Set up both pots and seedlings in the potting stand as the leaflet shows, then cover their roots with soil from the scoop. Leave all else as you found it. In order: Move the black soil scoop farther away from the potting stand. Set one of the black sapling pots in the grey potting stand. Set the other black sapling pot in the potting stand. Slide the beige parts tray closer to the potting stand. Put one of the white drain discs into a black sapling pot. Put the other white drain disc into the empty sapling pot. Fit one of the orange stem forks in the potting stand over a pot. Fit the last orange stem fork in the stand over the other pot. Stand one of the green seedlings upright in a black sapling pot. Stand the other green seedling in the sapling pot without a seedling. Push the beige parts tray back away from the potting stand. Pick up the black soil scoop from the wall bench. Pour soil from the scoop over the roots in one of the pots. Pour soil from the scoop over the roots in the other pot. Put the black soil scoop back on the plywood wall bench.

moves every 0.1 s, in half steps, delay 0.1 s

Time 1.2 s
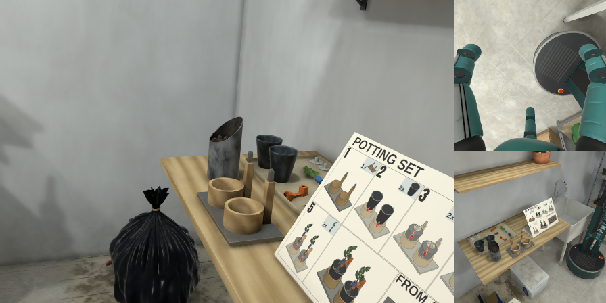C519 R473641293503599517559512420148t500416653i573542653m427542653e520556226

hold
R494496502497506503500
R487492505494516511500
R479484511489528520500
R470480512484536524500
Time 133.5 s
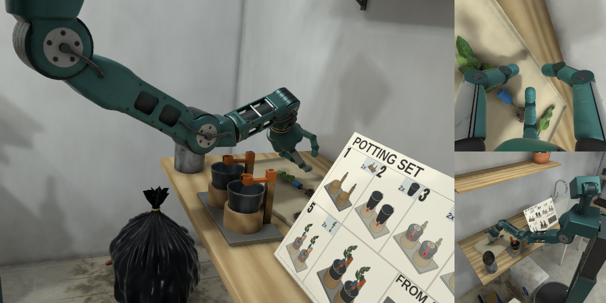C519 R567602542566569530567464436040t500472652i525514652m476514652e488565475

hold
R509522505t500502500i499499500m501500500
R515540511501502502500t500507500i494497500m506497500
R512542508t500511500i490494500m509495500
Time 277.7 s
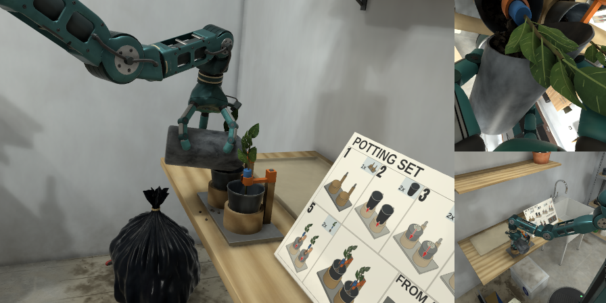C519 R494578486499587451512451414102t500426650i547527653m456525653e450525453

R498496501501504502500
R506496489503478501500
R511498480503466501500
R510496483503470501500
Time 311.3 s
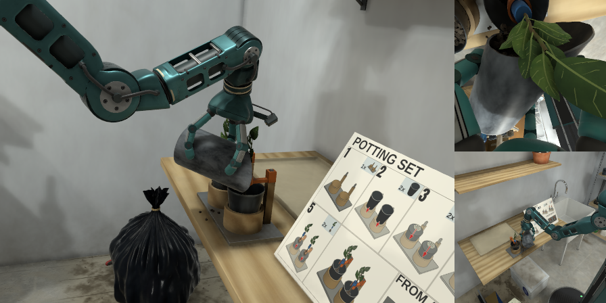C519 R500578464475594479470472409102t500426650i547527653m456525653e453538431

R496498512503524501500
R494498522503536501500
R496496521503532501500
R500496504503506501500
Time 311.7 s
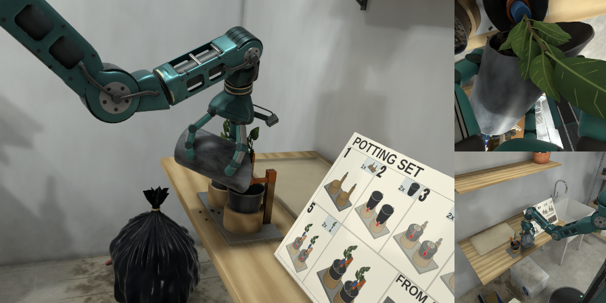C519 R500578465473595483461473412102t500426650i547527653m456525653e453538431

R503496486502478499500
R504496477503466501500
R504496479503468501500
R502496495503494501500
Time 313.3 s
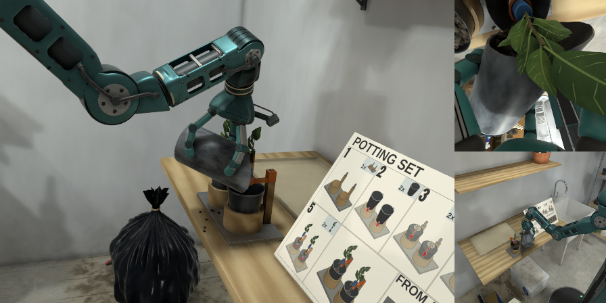C519 R500577465472595487460476412102t500426650i547527653m456525653e453539429

R503496486503478501500
R505496476503466501500
R506496478503468501500
R500498496503494501500
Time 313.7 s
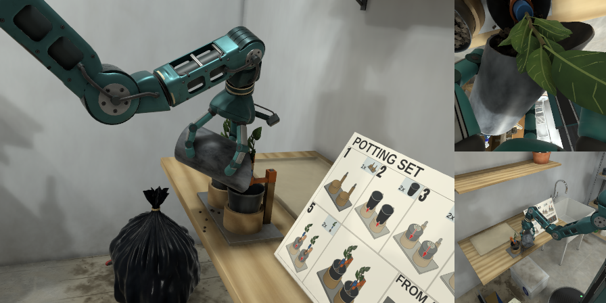C519 R500577464472595485467476409102t500426650i547527653m456525653e453538429

R496498512503522501500
R494498522503536501500
R495496519503534501500
R499496503503508503500
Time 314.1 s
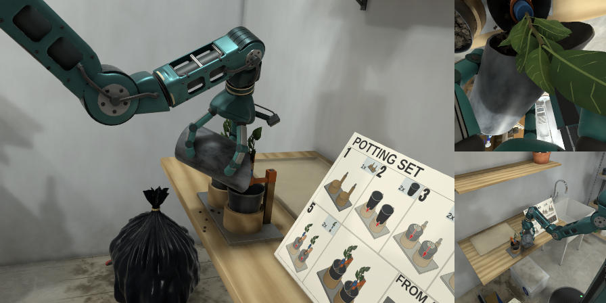C519 R500577465471595489460477411102t500426650i547527653m456525653e453539429

R503498486503482501500
R503498486503482501500
R502496495503492501500
hold
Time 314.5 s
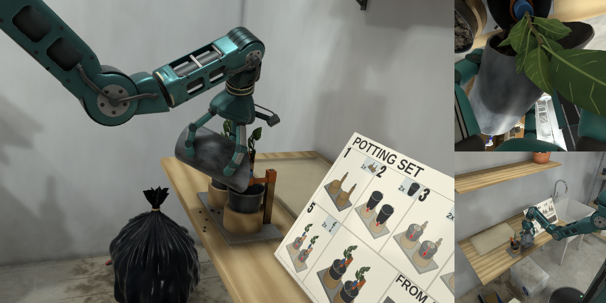C519 R500577465471595489462478410102t500426650i547527653m456525653e453539428

R499498498
hold
hold
hold
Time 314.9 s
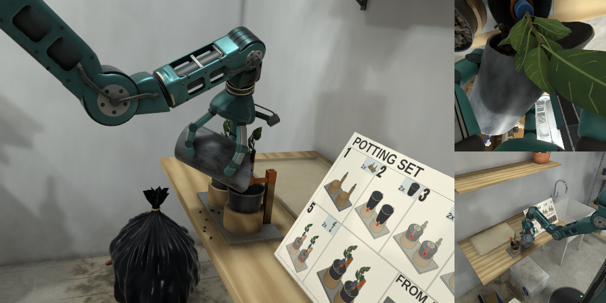C519 R500577465471595489463478410102t500426650i547527653m456525653e453539428

hold
R500498500
hold
hold
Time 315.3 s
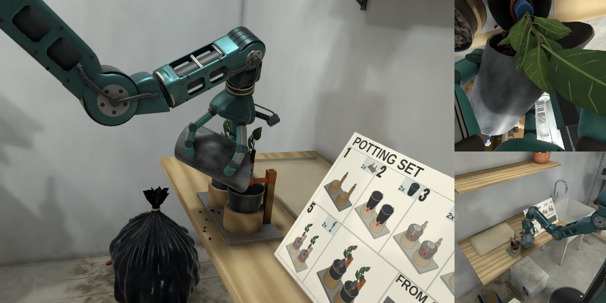C519 R500577465471595489463478410102t500426650i547527653m456525653e453539428

hold
hold
hold
hold
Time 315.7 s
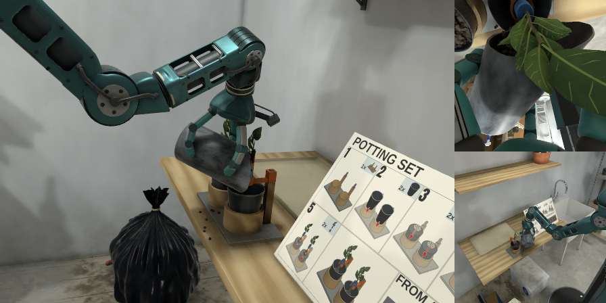C519 R500577465471595489463478410102t500426650i547527653m456525653e453539428

hold
hold
hold
hold
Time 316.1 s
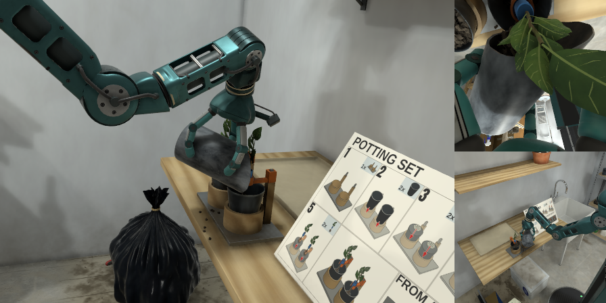C519 R500577465471595489463478410102t500426650i547527653m456525653e453539428

hold
hold
hold
hold
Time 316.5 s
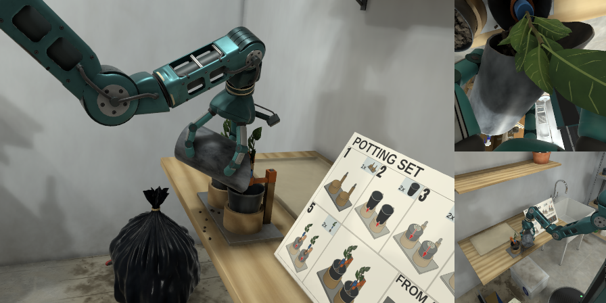C519 R500577465471595489463478410102t500426650i547527653m456525653e453539428

hold
hold
hold
hold
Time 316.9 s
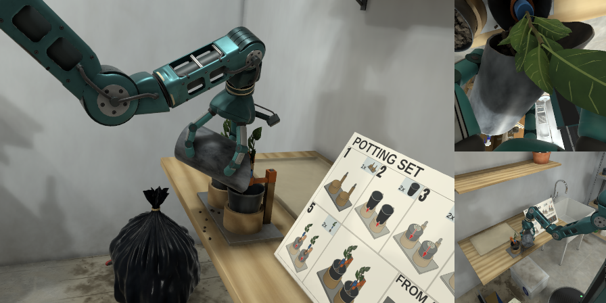C519 R500577465471595489463478410102t500426650i547527653m456525653e453539428

hold
hold
hold
hold
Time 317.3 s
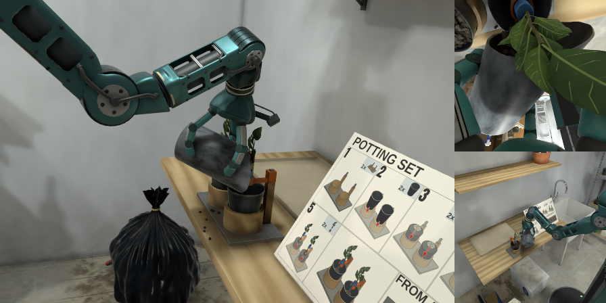C519 R500577465471595489463478410102t500426650i547527653m456525653e453539428

hold
hold
hold
hold
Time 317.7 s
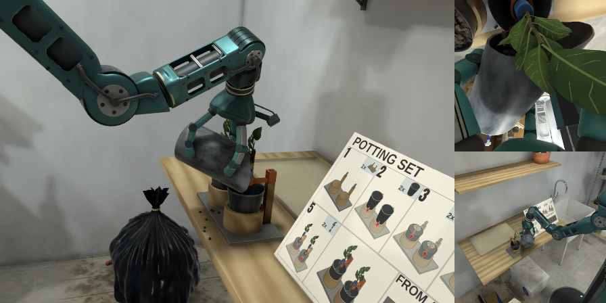C519 R500577465471595489463478410102t500426650i547527653m456525653e453539428

hold
hold
hold
hold
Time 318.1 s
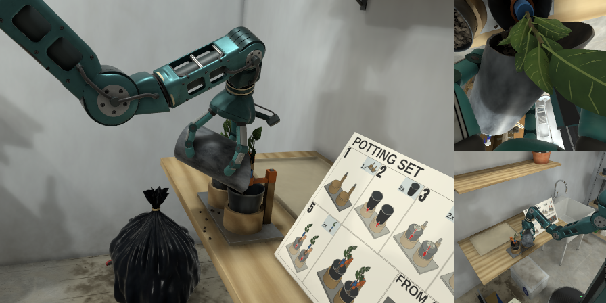C519 R500577465471595489463478410102t500426650i547527653m456525653e453539428

hold
hold
hold
hold
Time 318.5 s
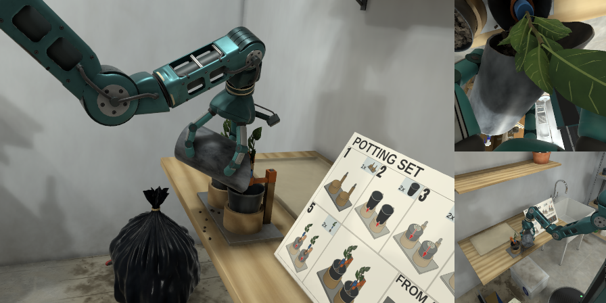C519 R500577465471595489463478410102t500426650i547527653m456525653e453539428

hold
hold
hold
hold
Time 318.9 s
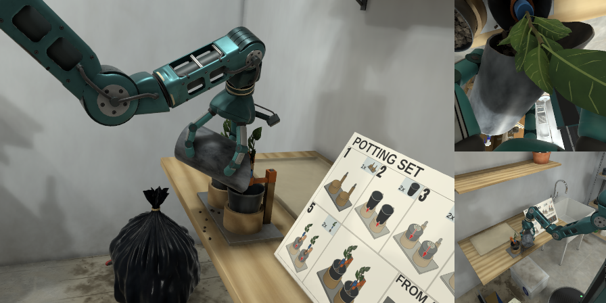C519 R500577465471595489463478410102t500426650i547527653m456525653e453539428

hold
hold
hold
hold
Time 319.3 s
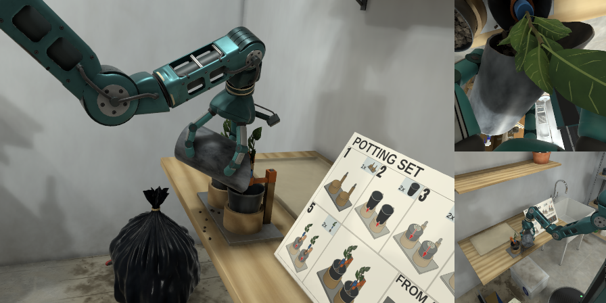C519 R500577465471595489463478410102t500426650i547527653m456525653e453539428

hold
hold
hold
hold
